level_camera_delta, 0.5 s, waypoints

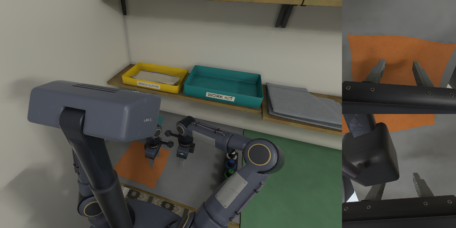R 71 723 554, 0 100 1, 33 -1 94, 58. L -78 776 588, 1 100 0, -33 0 -95, 58. Base. Camera 819, 1 62 78, 100 -1 0

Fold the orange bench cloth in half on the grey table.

R389550530499500500500 L365501551501500500500 B500500500
